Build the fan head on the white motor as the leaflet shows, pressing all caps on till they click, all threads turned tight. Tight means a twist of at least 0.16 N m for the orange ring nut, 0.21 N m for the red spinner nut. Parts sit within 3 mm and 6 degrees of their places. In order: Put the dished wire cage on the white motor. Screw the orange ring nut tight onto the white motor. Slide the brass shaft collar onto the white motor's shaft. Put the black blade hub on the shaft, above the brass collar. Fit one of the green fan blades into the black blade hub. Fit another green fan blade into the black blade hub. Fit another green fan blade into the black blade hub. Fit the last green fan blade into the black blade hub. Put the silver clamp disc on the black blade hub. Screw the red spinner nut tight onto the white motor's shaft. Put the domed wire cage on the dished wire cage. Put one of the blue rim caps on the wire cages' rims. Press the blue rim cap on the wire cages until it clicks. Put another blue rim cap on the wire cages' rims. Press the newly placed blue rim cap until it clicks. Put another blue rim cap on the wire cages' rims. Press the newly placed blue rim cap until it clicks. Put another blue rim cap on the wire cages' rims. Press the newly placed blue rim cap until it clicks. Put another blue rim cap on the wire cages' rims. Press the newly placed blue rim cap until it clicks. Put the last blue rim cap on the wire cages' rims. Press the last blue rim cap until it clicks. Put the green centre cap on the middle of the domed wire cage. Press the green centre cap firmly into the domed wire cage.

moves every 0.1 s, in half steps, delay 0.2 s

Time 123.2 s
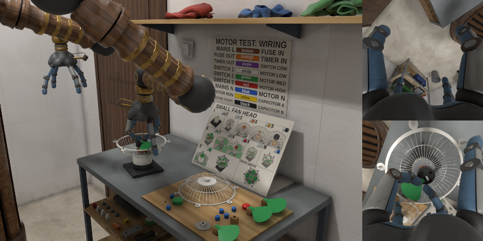C516 R459620590492598515588500548013t500483663i631500670m500516664r372500672e510549485 L357578661500600500577500436195t500610679i610500679m500390679r390500679e424518583

R584490436500496500500i508500494e539490427
R594498431500496500500i504500497e535490418
R598502426499496502500i505500496r495500495e532490416
R598506426497494501500i505500496e527488417
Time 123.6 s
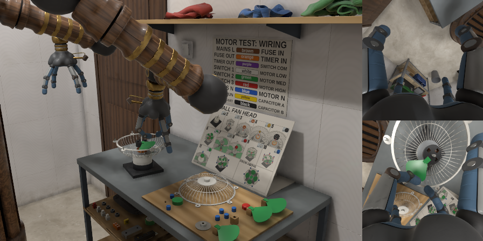C516 R473616580492598516586499550018t500481663i637500665m500519664r359500662e518548472 L357578661500600500577500436195t500610679i610500679m500390679r390500679e424518583

R598514426i505500495r497500497e522488421
R598520428498496499500i505500495r497500497e518488423
R599528427498494499500i505500496r497500497e513490427
R598530428499494502500i503500497r497500497e508490431
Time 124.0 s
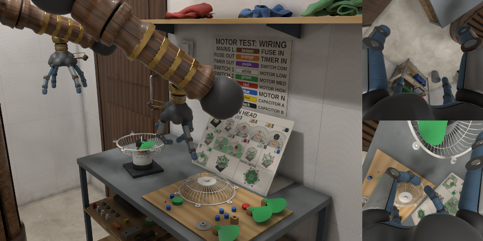C516 R495617565491598515585500553018t500481663i642500661m500519664r358500662e524545452 L357577661500600500577500436195t500610679i610500679m500390679r390500679e424518583

R597532427499496502500i505500496r497500497e505488438
R598532426498496499500r497500497e503488442
R598534426498496499500r497500497e502490451
R597532427500496500500r494500494e501490455
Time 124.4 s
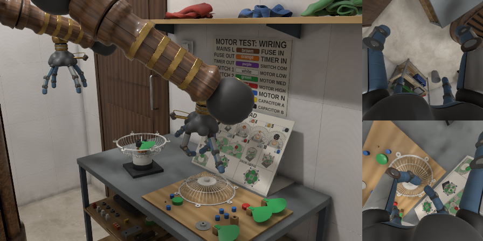C516 R517624549489598515582500557018t500481663i644500659m500519664r360500663e526543435 L357577661500600500577500436195t500610679i610500679m500390679r390500679e424518583

R597532427501496498500e501488462
R597532427499496497500
R597532427498496499500
R594530431500494500500e503492488
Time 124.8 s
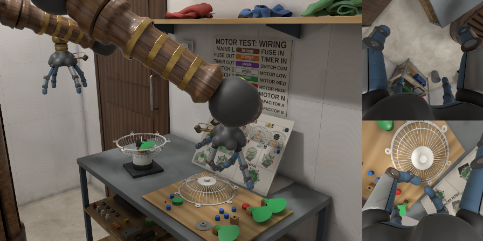C516 R539632534489598515580500560018t500481663i646500657m500519664r361500663e526541423 L357577661500600500577500436195t500610679i610500679m500390679r390500679e424518583

R590528433e504492493
R579524440499496497500e504494501
R561520452e504496505
R540512469
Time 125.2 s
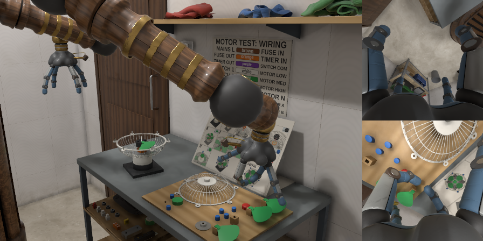C516 R561639519488598514578500563018t500481663i646500657m500519664r360500663e526539418 L357577661500600500577500436195t500610679i610500679m500390679r390500679e424518583

R521506483498500499500
R507502493
hold
hold
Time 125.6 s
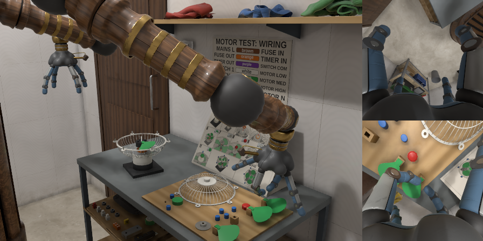C516 R571643511488598514577500564018t500481663i646500657m500519664r360500663e527539417 L357577661500600500577500436195t500610679i610500679m500390679r390500679e424518583

hold
hold
hold
R494496501
R493496503
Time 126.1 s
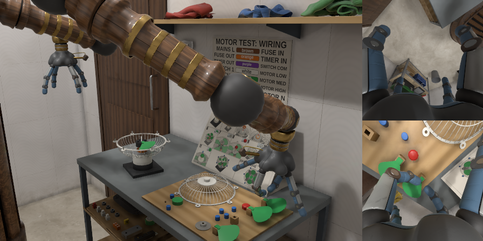C516 R572643511488598514577500564018t500481663i646500657m500519664r360500663e527539418 L357577661500600500577500436195t500610679i610500679m500390679r390500679e424518583

hold
hold
hold
R497500501
R497506501
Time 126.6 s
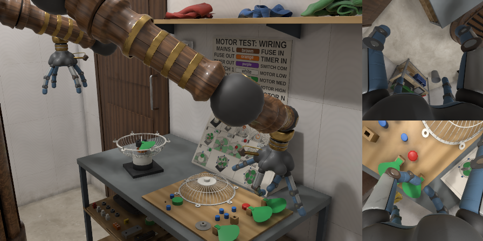C516 R571643511488598514577500564018t500481663i646500657m500519664r360500663e527539418 L357577661500600500577500436195t500610679i610500679m500390679r390500679e424518583

R497512501500498500500
R496518499
R497520501
R497518501501500498500
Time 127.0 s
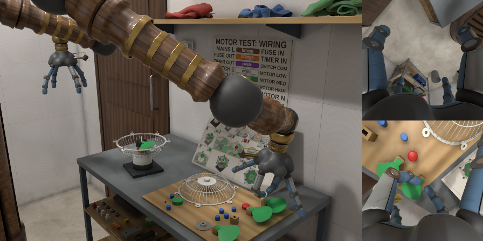C516 R571645511488598513576501565018t500481663i646500657m500519664r360500663e526540419 L357577661500600500577500436195t500610679i610500679m500390679r390500679e424518583

R497512501
R498506499
hold
hold
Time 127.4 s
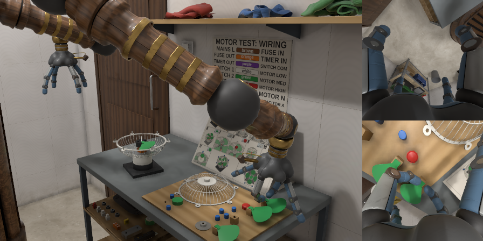C516 R571649511488598514576500565018t500481663i646500657m500519664r360500663e525542420 L357577661500600500577500436195t500610679i610500679m500390679r390500679e424518583

R496498499
hold
Rt500503500m500496500
Rt500505500m500494500
Rt500505499m500494499
Rt500505500m500494499
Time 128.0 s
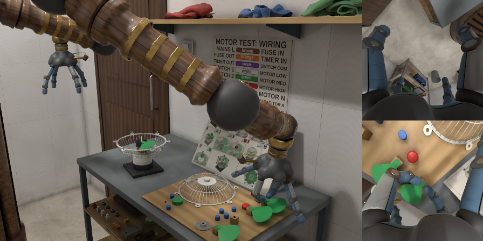C516 R571650511488598514576500565015t500483663i646500657m500517664r360500663e525542420 L357577661500600500577500436195t500610679i610500679m500390679r390500679e424518583

Rt500505500m500494499
Rt500501499m500498498
Rt500502497i496500503m500495496r497500497
Ri493500506m500495495r499500500
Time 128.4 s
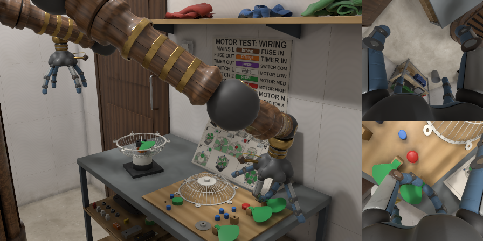C516 R571649511488598514576500565007t500487665i646500657m500513665r360500663e525542420 L357577661500600500577500436195t500610679i610500679m500390679r390500679e424518583

Rt500504497i492500506m500494496r501500501
Ri492500506r501500501
Ri492500506r503500502
Ri493500505
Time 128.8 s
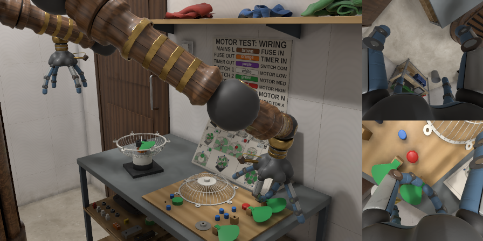C516 R571650511488598514576500565007t500486663i639500663m500513664r360500663e525542420 L357577661500600500577500436195t500610679i610500679m500390679r390500679e424518583

Ri494500504
Rr503500502
R497494501i497500502r505500503
R497486501
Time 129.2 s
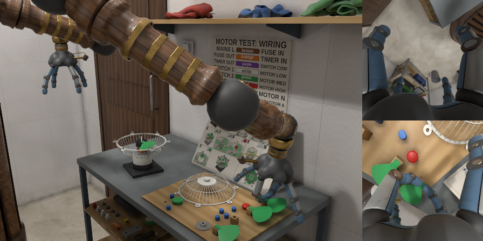C516 R571650511488598514576500565007t500487663i631500669m500513664r364500666e525542420 L357577661500600500577500436195t500610679i610500679m500390679r390500679e424518583

R497470501r504500503e510484499
R496454499500498500500e513478494
R491434503500494500500e515472488
R483418511501490498500e518466488
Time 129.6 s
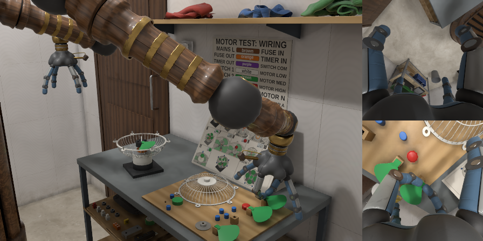C516 R571645512489598514576500565007t500487663i629500670m500513664r369500669e526540419 L357577661500600500577500436195t500610679i610500679m500390679r390500679e424518583

R467408524502478497500e520460492
R448404538501464496500e523458501
R428408553500452493500e526458515
R413416565501442491500e529458532
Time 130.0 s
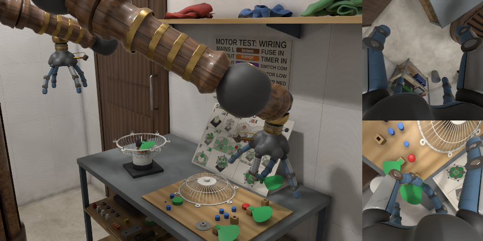C516 R566628515489598514567497574007t500487663i629500670m500513664r370500670e529533414 L357577661500600500577500436195t500610679i610500679m500390679r390500679e424518583

R405434571501434491500e528462548
R403452573501432491500e527470561
R402472574501430491500e522478572
R402486572502430494500e518484582
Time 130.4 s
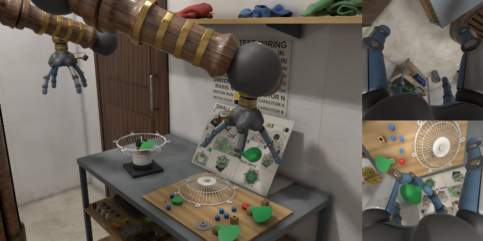C516 R548612529492599510528493596007t500487663i629500670m500513664r370500670e535524418 L357577661500600500577500436195t500610679i610500679m500390679r390500679e424518583

R402494572502432494500e515486589
R402498572500432493500e511488596
R401496573500432493500e505488604
R403496573500434493500e500486608
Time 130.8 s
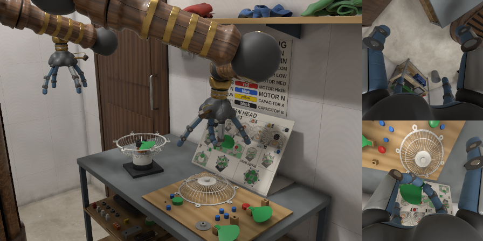C516 R526609544493600507475492596007t500487663i629500670m500513664r370500670e539519434 L357578661500600500577500436195t500610679i610500679m500390679r390500679e424518583

R402498572499434494500
R402498572499432494500
R405498571501432496500e478490615
R405498571499432497500e473484616
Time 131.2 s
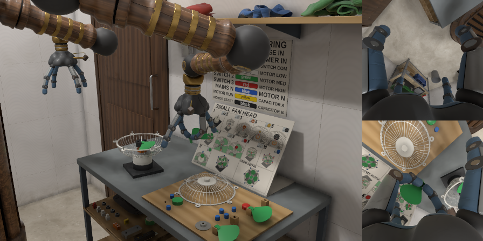C516 R505609560496600503430495571007t500487663i629500670m500513664r370500670e539516457 L357578661500600500577500436195t500610679i610500679m500390679r390500679e424518583

R403498570498432496500e465486618
R403498570498432496500e456490617
R402496572498432499500e447488616
R405496571498434499500
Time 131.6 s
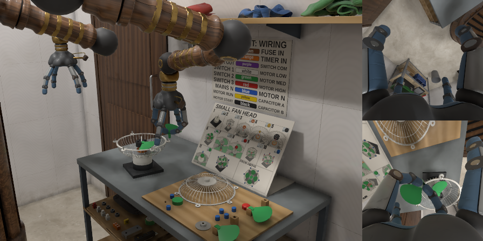C516 R484609575498600499403499526007t500487663i629500670m500513664r370500670e532513482 L357578661500600500577500436195t500610679i610500679m500390679r390500679e424518582

R408500566498436499500
R415506559498440499500
R432514548498452499500e438500574
R451522534500464500500
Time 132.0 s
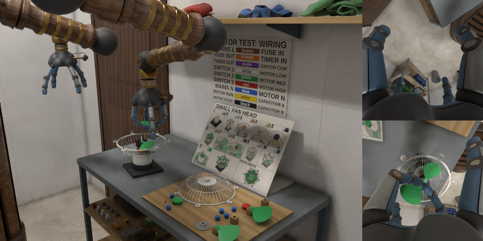C516 R464609590500600496403500476007t500487663i629500670m500513664r370500670e519511506 L357578661500600500577500436195t500610679i610500679m500390679r390500679e424518582

R472526520500478500500
R486526507500490500500
R496518499
R499510497
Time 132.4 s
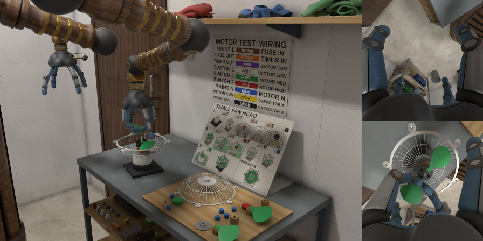C516 R454615597502600494412499453007t500487663i629500670m500513664r370500670e508512518 L357578661500600500577500436195t500610679i610500679m500390679r390500679e424518582

hold
R501500498
hold
hold
hold
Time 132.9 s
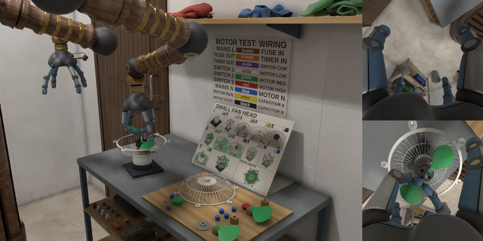C516 R454617598502600495412499453007t500487663i629500670m500513664r370500670e507514518 L357578661500600500577500436195t500610679i610500679m500390679r390500679e424518582

hold
R502498494
R503498492
hold
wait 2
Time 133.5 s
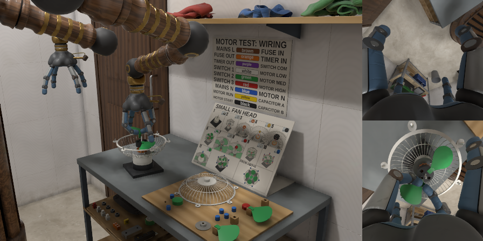C516 R454617597502600495412499453007t500487663i629500670m500513664r370500670e507514518 L357578661500600500577500436195t500610679i610500679m500390679r390500679e424518583

R499500497498500499500
R500500500495500497500
R500502500491502496500
R500502500487504494500
R498502499490504493500
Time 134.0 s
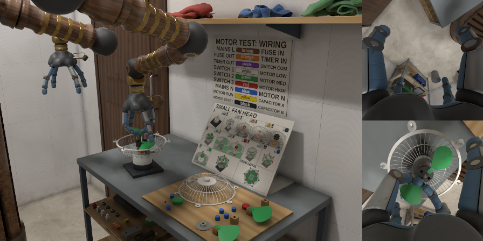C516 R454617597503600493412499453007t500487663i629500670m500513664r370500670e506514519 L357578661500600500577500436195t500610679i610500679m500390679r390500679e424518583

R498500499493502496500
hold
R502498497498500499500
hold
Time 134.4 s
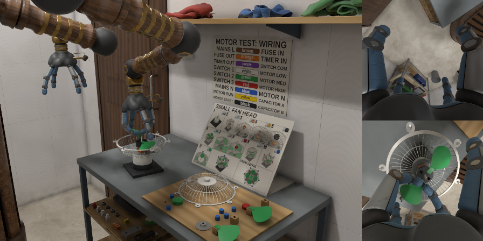C516 R454618598507599485411499455007t500487663i629500670m500513664r370500670e501514523 L357578661500600500577500436195t500610679i610500679m500390679r390500679e424518582

hold
hold
R499500497
R499502497502500501500
R499504497
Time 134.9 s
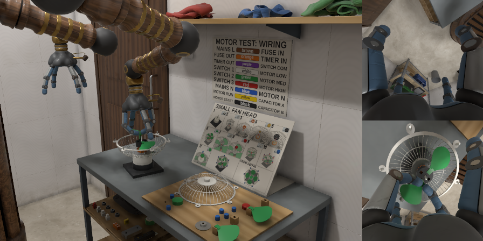C516 R454618598507599484411499455007t500487663i629500670m500513664r370500670e500513524 L357578661500600500577500436195t500610679i610500679m500390679r390500679e424518582

R501504496
R501504496
R499506497
R499508497
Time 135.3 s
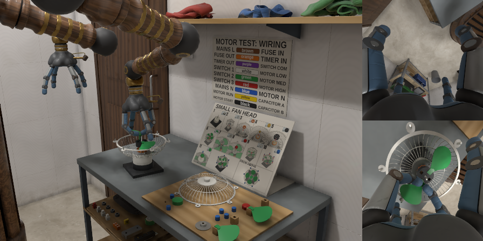C516 R454619598507599485411499455007t500487663i629500670m500513664r370500670e500514524 L357578661500600500577500436195t500610679i610500679m500390679r390500679e424518582

R499508497
R501506498500498500500e493498507
R501506498e491498511
R499508497498498499500e488506507
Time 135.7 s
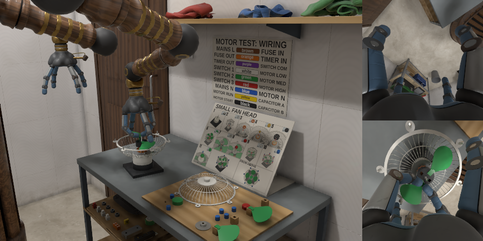C516 R454621598506599485411499455007t500487663i629500670m500513664r370500670e500515524 L357578661500600500577500436195t500610679i610500679m500390679r390500679e424518582

R498510496
R499508497500498500500
R501504498
R499502497
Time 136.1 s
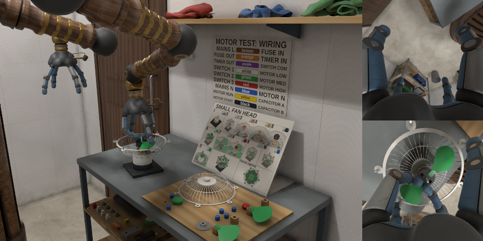C516 R454623598507598484411499454007t500487663i629500670m500513664r370500670e498516525 L357578661500600500577500436195t500610679i610500679m500390679r390500679e424518583

R499502497
hold
hold
R501498498t500503498m500495497r500500499
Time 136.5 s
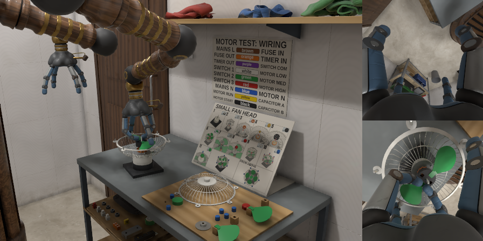C516 R454624598507598484412499453007t500487663i629500670m500513664r370500670e498516525 L357578661500600500577500436195t500610679i610500679m500390679r390500679e424518583

R501496498t500501499m500498499r500500499
R499492497t500499500m500501500r499500500
R501484496t500498500m500502500r499500500
R504470493501502498500t500497500m500503500
R509460487501508498500t500495500i506500496m500506500r496500497
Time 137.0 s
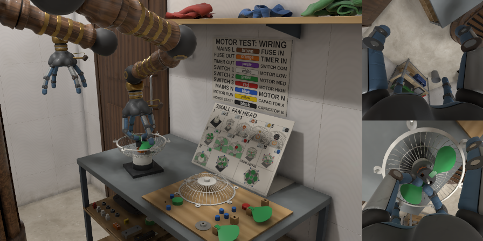C516 R454624598507598484412499453007t500486663i629500670m500513664r369500669e498516525 L357578661500600500577500436195t500610679i610500679m500390679r390500679e424518583

R522458474501518498500i511500492m500505499
R537462460504530498500i513500490m500503499r484500487e550482461
R556474441507546497500i511500492r488500490e567486439
R570486427509558497500i508500494e576496418
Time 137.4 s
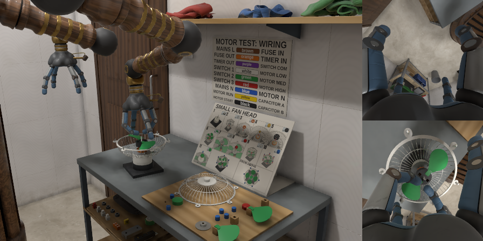C516 R456616595507599485409501460017t500482663i633500667m500518664r369500669e503513522 L357578661500600500577500436195t500610679i610500679m500390679r390500679e424518583

R580496416509564497500r492500494
R583500411508568498500
R583506411507568500500r492500493e562518385
R582512413507568500500r496500496e552516386
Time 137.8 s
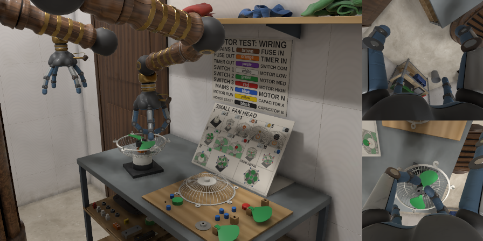C516 R471613581505599490400505500019t500481663i645500658m500519663r361500664e521511504 L357578661500600500577500436195t500610679i610500679m500390679r390500679e424518583

R582518413506570499500r498500498
R582526413504570501500
R584530414506568502500e520536376
R584534414506568502500e513532376
